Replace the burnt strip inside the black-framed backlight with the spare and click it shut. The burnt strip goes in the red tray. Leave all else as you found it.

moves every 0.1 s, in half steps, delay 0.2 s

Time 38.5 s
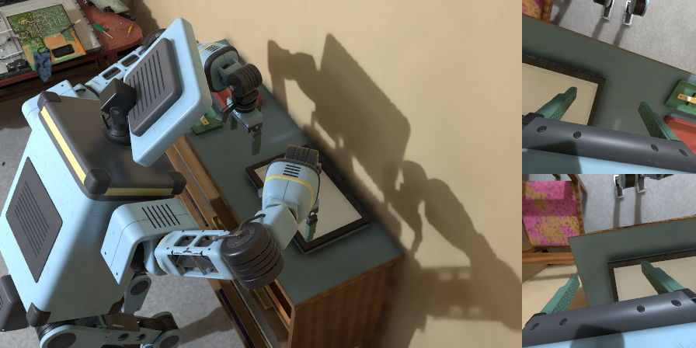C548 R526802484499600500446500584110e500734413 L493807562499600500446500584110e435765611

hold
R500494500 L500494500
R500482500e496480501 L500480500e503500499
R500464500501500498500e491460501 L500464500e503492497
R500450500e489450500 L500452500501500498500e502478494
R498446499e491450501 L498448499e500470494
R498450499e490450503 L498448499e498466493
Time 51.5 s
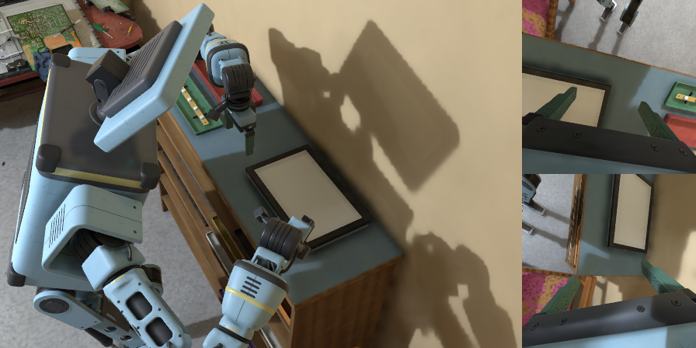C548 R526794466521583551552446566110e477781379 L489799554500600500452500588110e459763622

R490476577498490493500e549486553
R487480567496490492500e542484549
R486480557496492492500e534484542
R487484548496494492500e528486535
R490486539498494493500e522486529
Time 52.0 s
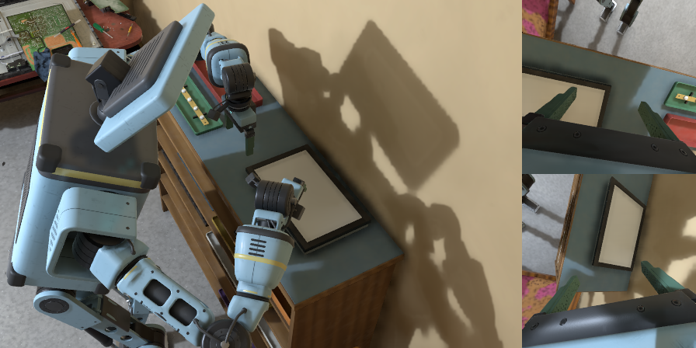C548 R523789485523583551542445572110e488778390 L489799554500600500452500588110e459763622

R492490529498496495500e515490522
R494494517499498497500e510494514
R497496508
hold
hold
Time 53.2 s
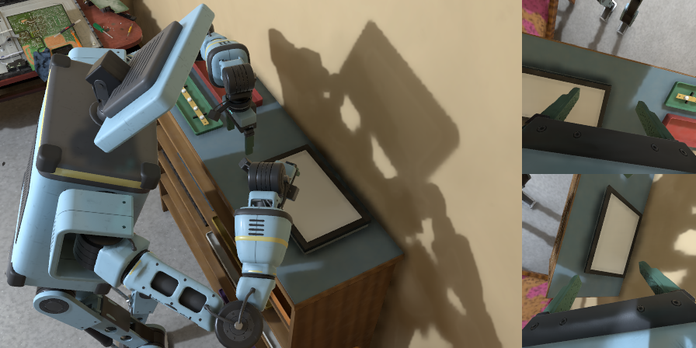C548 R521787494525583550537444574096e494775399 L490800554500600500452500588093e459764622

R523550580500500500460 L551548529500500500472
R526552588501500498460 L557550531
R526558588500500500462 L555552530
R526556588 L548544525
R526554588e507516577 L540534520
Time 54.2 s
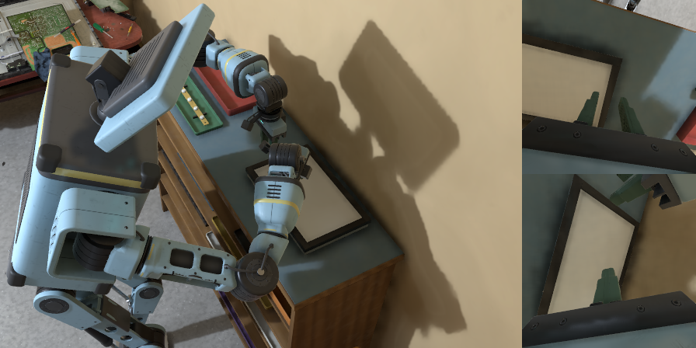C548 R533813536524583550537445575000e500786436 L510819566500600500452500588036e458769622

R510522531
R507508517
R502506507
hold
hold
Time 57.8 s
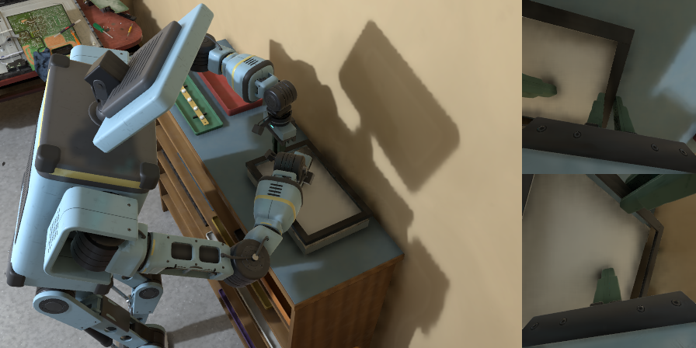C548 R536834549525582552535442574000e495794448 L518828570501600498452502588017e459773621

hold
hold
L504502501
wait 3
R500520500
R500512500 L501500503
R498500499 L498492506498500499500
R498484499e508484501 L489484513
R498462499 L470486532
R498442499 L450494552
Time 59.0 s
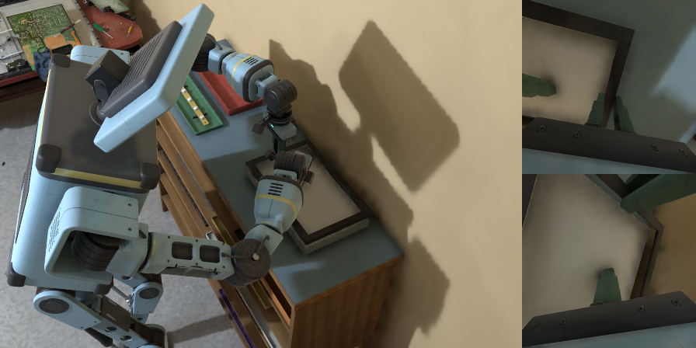C548 R536833549524582551536443574000e495793449 L518827571501600498452503588017e458772621

R495434496500502500500 L434500568
R492434493503504499500 L425502575
R481450481506508494500 L422502578
R469468468512514491515 L424502577e406476545
R463482461514516490500 L424502577502500501500e401474539
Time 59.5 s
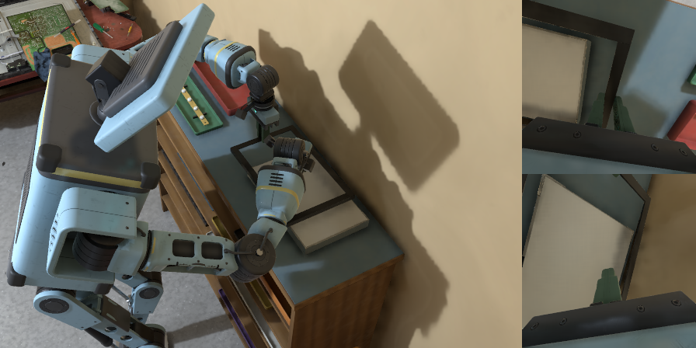C548 R535819548525582551537443573000e498787447 L504825585502600497452503588017e442770633

R463490461515516488500e490526444 L423502579e400474531
R462496463514516490500e486526449 L423502579e398472524
R462496463514518490500 L422502578
R463494461514518490500 L424500577
R463496461512516489500 L424500577502500501500
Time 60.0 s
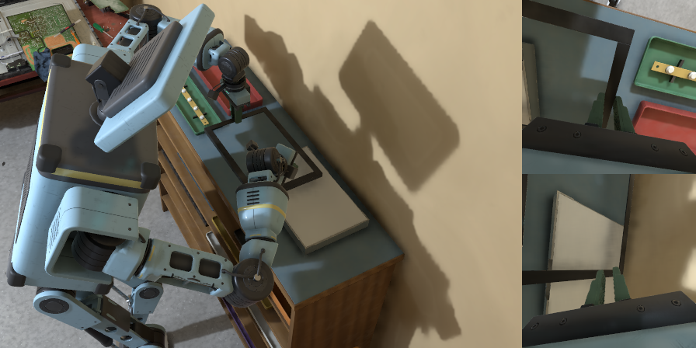C548 R525813537542571557541430558015e496795431 L481826608501600498452503588017e409762644

R465496462512516489500 L424500577
R464498464515518488500 L423502579
R467506467515518488500e473536474 L423502581e415470483
R472516471512518489500e471534479 L422502578
R479528476510518489500 L424500577502500501500
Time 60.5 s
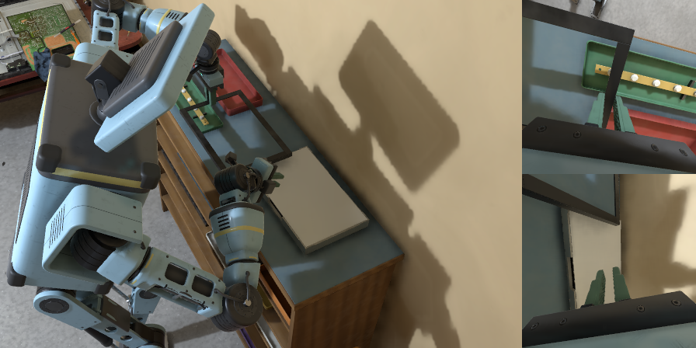C548 R516812528556560557541420543015e490803423 L462825627501600498452502588017e388754643

R484538479511518487500 L424500577
R488548485508518488500e443562495 L423502579
R493550491508516488500e436564501 L423500579
R498548495508514490500e435556503 L425500575502500501500
R499546496505512491500e437548503 L428500572e464494481
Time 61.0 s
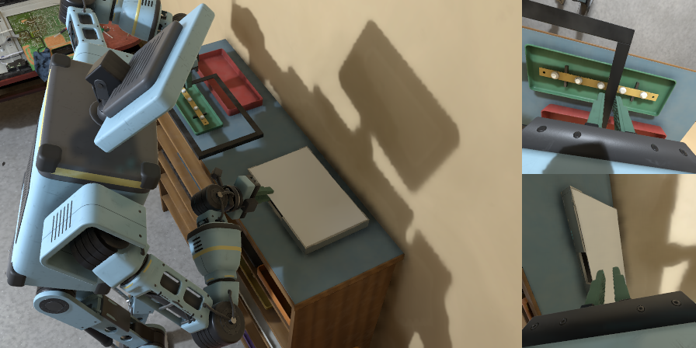C548 R510821522572546552537411527015e475818419 L439826651500600499452501588017e366745635

R499536496505510493500e447538505 L440500562e474498484
R499528497504508495500e460528505 L454500547e484498490
R501518498503506497500e469520504 L467500533e491498495
R501512498501504498500e475514504 L483500519e494500498
R498506499501502498500 L493500508
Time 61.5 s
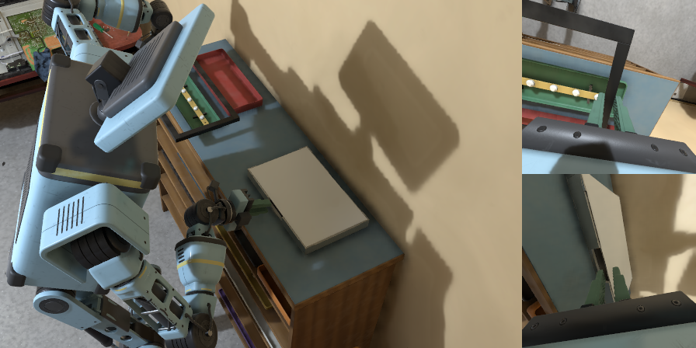C548 R509831521580538546533408519015e462828420 L422826667500600499453501588017e360744631

L497500503
R500500500
hold
hold
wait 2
L499498497
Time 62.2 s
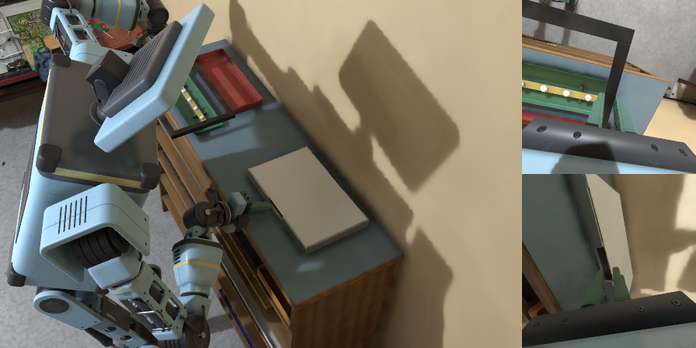C548 R509832521581537546533407518015e460829420 L421826669500600500452500588017e359744631

hold
hold
hold
R509506505 L496506505
R519510511498500499500 L492516512
R531512520 L490534518500500500500
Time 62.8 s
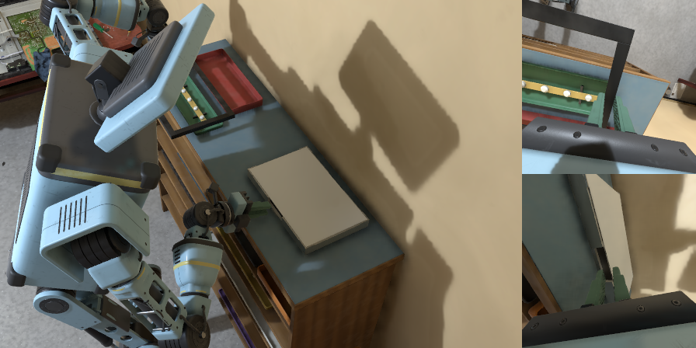C548 R509832521581537546533407518015e461829420 L420825668500600500452500588017e359744631

R540512525 L488546517
R535504521501500498500 L492544512
R525496513505500493500 L497536503
R513486507510500484500e475516506 L500526500
R504478501512500477500e452526504 L501516498
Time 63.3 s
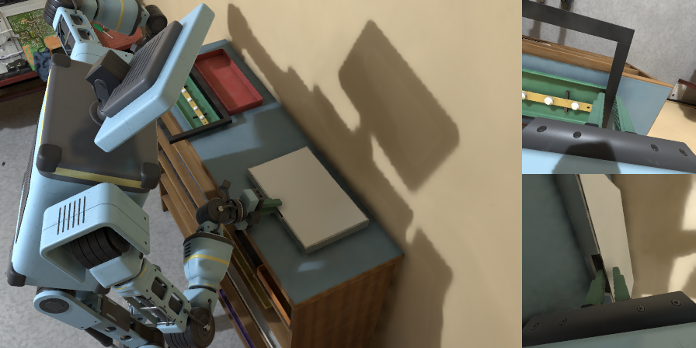C548 R518834526581536545531407518015e463828425 L418835672500600500452500588017e362745632

R500478500512500477500e447526505 L500508500
R500482500509500480500e452522504
R498488499507500486500e462516506
R498492499505500491500e473510505
R500496500e486506504
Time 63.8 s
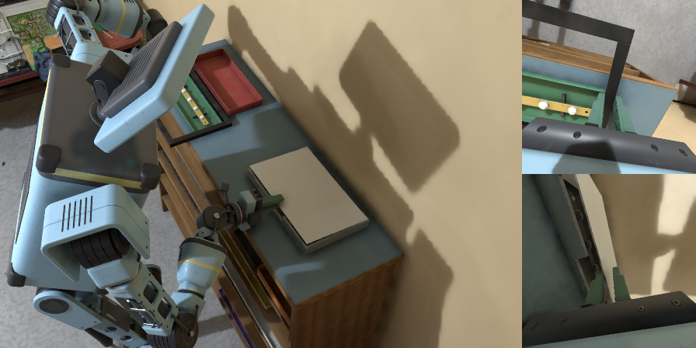C548 R519829526586517548514401509015e453833426 L418838672500600500452500588017e363746633

hold
hold
R500500500500500500485
hold
hold
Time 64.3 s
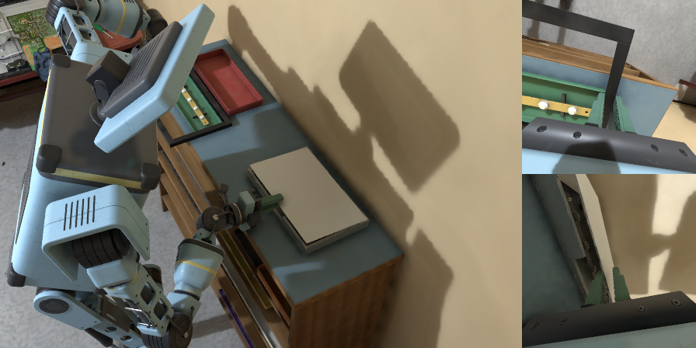C548 R519829526586514548512401507015e449835427 L418838672500600500452500588017e363746633

R499500502
hold
hold
hold
L500500500
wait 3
R500498500501500496500 L500500500500500500510
R500494500503500492500e477508505 L500500500500500500509
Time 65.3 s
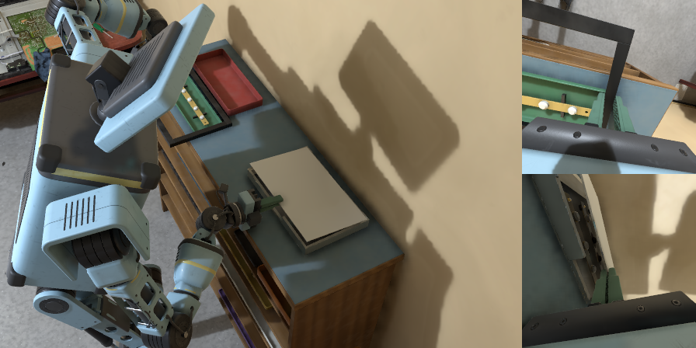C548 R519829526587513548511401507002e449835427 L418838672500600500452500588017e363746633

R501488496508500484500e456514510 L500490500
R502484488512502479500e443518512 L501476498
R514488454510508484500e434516502 L506452489500504500500
R529492417505514491500e429512492 L517436476500508500500
R538494399502518494500e431508491 L540450453500516500500
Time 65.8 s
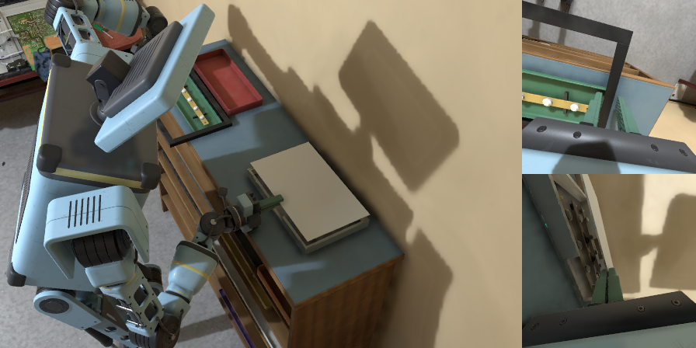C548 R519826524588501548500400501002e441838429 L418834672500600500453500588026e362745633

R539496395501518498500e448504486 L563476429499522502500
R541496396500518500500e470500477 L573494418499526502500
R540496398501518498500e475498481 L573498418500528500500
R538496397501518498500e479498480 L574500416500528500500
R538494399501518498500 L572500415498528499500
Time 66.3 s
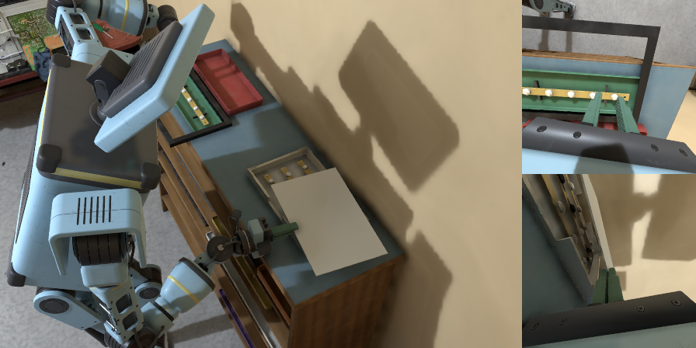C548 R530825497594498534498400500002e427839424 L432825656499600500470499595026e363744633

R540494398501518498500e488498485 L574502416498528499500
R540496399501518498500e490496486 L573500418500526500510
R537498401500518500500e499494478 L574500416500528500500
R536496404500516500500e501498485 L572500415500528500500
R530496420501514498500e496502499 L572500415498528499500
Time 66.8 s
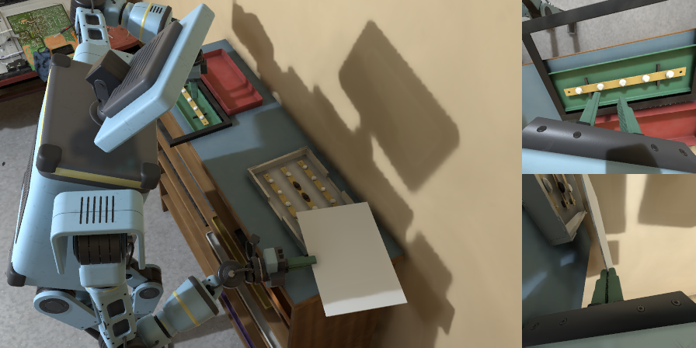C548 R541825470598498518498400500002e424838418 L452825633499600500495500600036e377749640

R522496438501512498500e497500501 L574500416498528499500
R515496458e500498500 L574500416500528500500
R509498474499504497500e501500498 L572500415500526500500
R504500489e500502500 L574500416500526500500
R501498496e499500502 L574500416500528500500
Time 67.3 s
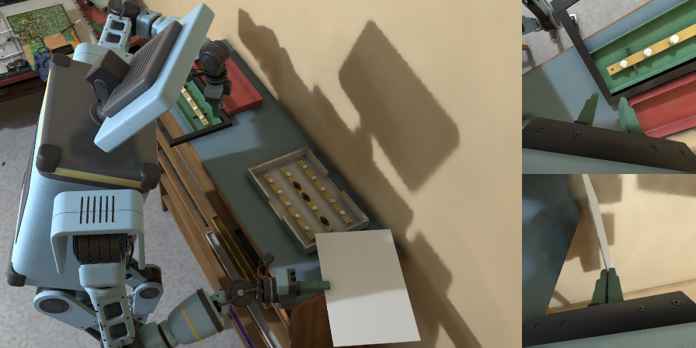C548 R547824452600498508498400500002e424837415 L472826610499600500522500598036e401759644

Re499500504 L572500415500528500500
L572500417500528500500
L572500417498528499500
L572498417499526497500
L572500417501526498500e596510445
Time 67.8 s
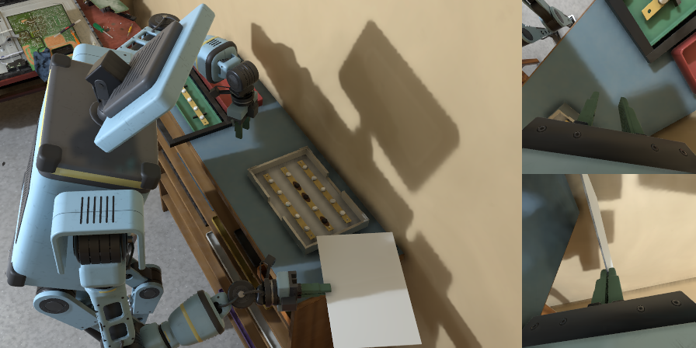C548 R548824451600498507498400501002e424837415 L492826588499600500546500589036e431769638

L572502415500528500500
L572500415500528500500
L572500415500528500500
L572498417501528498500
L572500415499528497500
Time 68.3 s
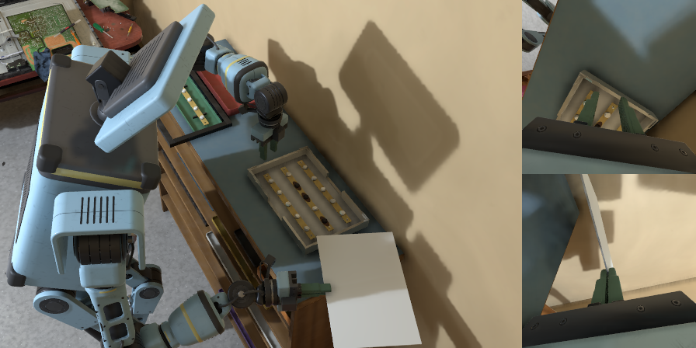C548 R548824451600498507498400501002e425838415 L512826565499600500567501574036e457773622

L571500419498526499500
L568500422500526500500e554490413
L557500433501522498500e544486422
L546500448501518498500
L531500466501512498500
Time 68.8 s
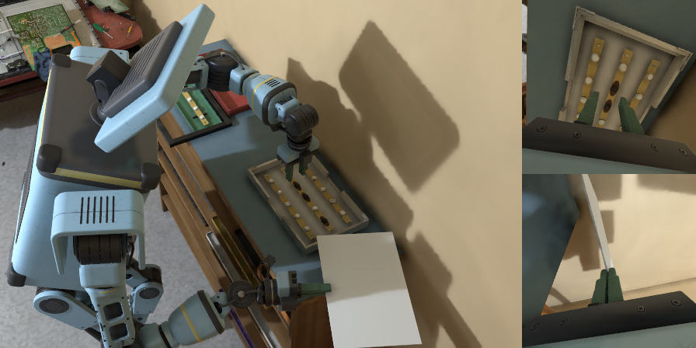C548 R548824451600498507498400501002e425837415 L531826543499600500584501555036e476773599

L520498479499506497500
L509500493
L503500499
L500500500500500500500
hold
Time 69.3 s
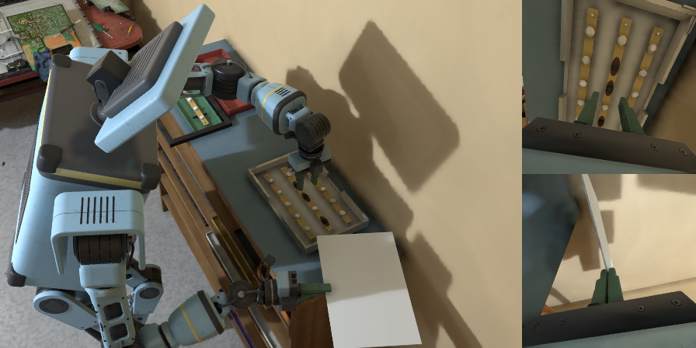C548 R548824451600498507498400501002e425838415 L537826537500600500588500548036e481771588

hold
L500508500
L500520500
L499538502
L501548503
L502548501
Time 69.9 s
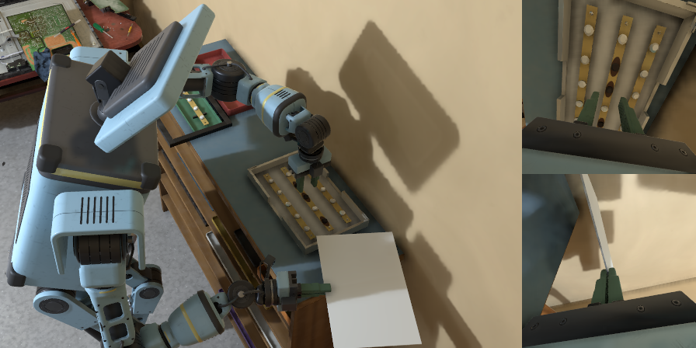C548 R548824451600498507498400501002e425838415 L538829536500600500588500548036e481772588

L500540500
L498528499
L500516500
L500508500
hold
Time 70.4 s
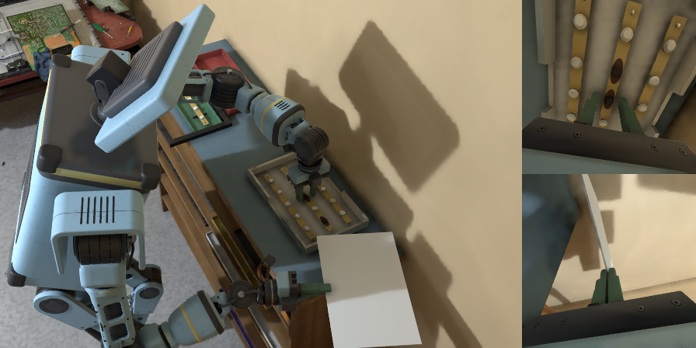C548 R548824451600498507498400501002e425838415 L537839537499600500588501548036e480778587

L500500500
L500500500500500500464
hold
hold
hold
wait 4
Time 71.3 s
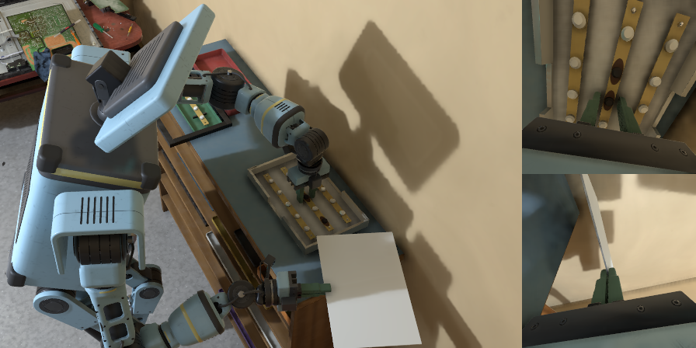C548 R548824451600498507498400501002e425838415 L538840537499600500588501548023e480778586

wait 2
L500488500
L499474502
L498450506
L491436514e500464523
L478444543
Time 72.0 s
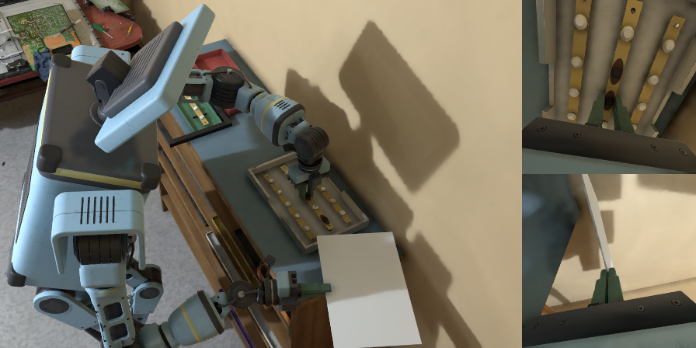C548 R548824451600498507498400501002e425838415 L538837537500600500588500548017e480777587

L464468572
L457488591500500500500
L456496595
L454500594500502500500
L454500594e440492579
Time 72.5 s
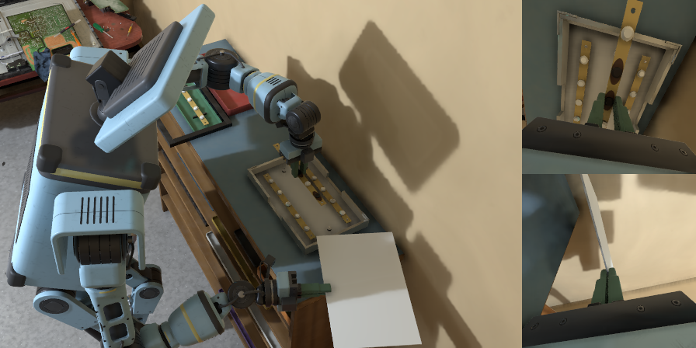C548 R548824451600498507498400501002e424838415 L531826551500600500588500548017e474772602

L454500594
L454500594
L456500595
L455500597
L453500596
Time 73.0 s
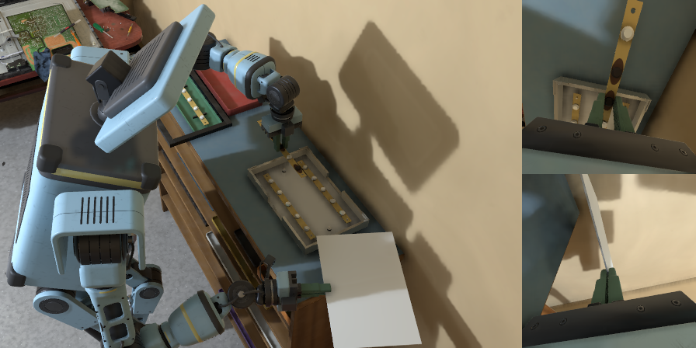C548 R548824451600498507498400501002e425838415 L518826576500600500588500547017e457771623

L453500596e426482546
L454500594
L456498595
L454502594
L453500596502502501500
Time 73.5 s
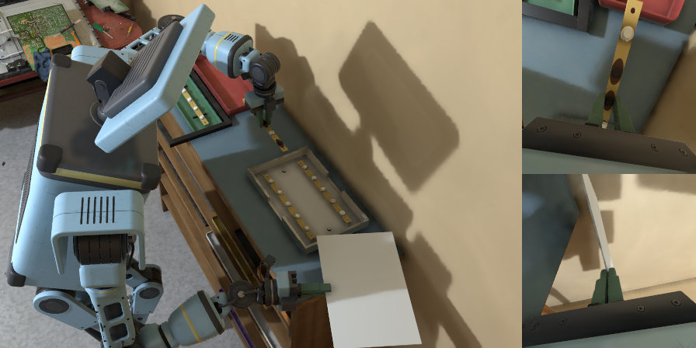C548 R548824451600498507498400501002e425838415 L506826602500600500588500547017e437768636

L454500594
L456500595
L457500591
L459500587501500498500
L463500574
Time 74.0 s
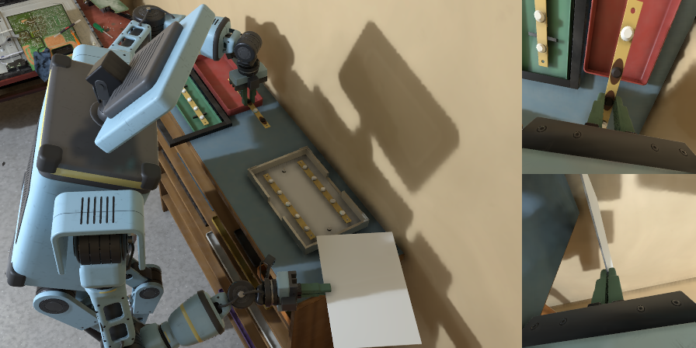C548 R548824451600498507498400501002e425838415 L493826628500600500588500547017e418764643

L471500558
L482500538
L489500524
hold
hold
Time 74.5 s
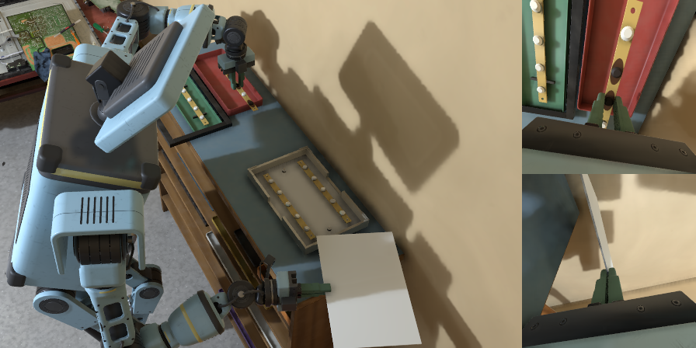C548 R548824451600498507498400501002e425838415 L484826645500600500588499547017e408762644

L500498500
hold
hold
hold
L494502511
L488504528
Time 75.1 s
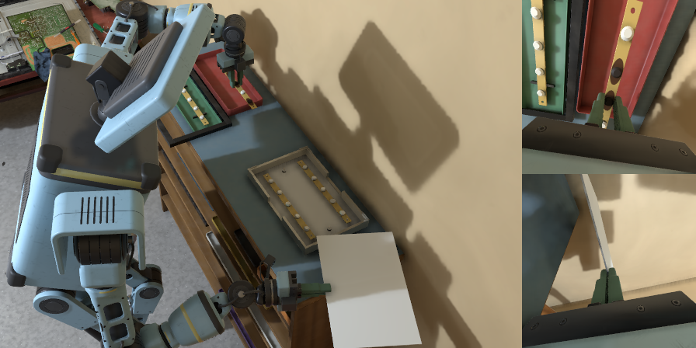C548 R548824451600498507498400501002e425838415 L484826647500600500588499547017e407761644

L475508553
L466512573
L461526580
L467540571499502502500
L478552543
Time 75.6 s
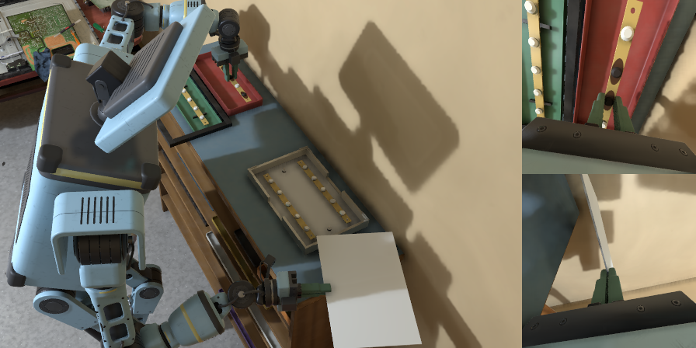C548 R548824451600498507498400501002e425838415 L478828659500600500588500547017e404760644

L493556514502500501500
R500498500 L500542500
L500526500
hold
hold
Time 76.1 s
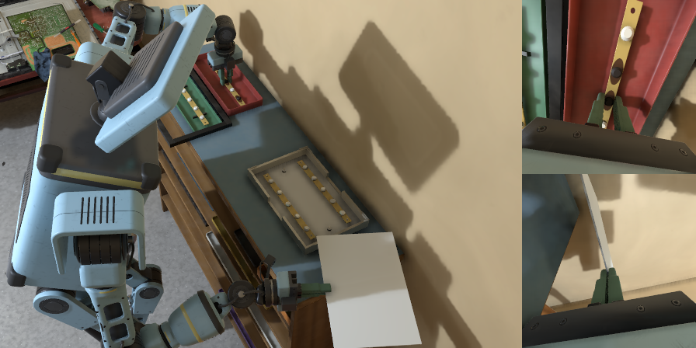C548 R548824451600498507498400501002e425838415 L474840667500600500589500546017e404763644

hold
L500504500500500500510
hold
hold
hold
L501498498
